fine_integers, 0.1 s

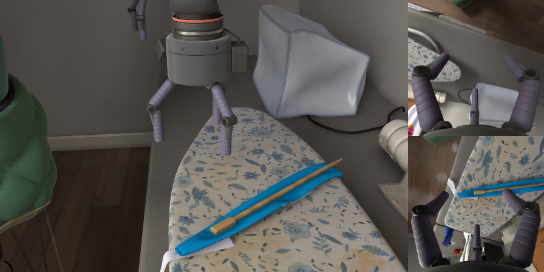R 197 -511 240, 0 0 -100, 96 28 0, 102. L 485 -98 285, 0 0 -100, 0 100 0, 102. Camera -209 -881 504, 67 60 -43, 66 -75 -2
19734,-51068,23961,-18871,-25073,-6,10200,48536,-9780,28459,6,-31395,-31,10200

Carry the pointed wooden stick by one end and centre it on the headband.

done
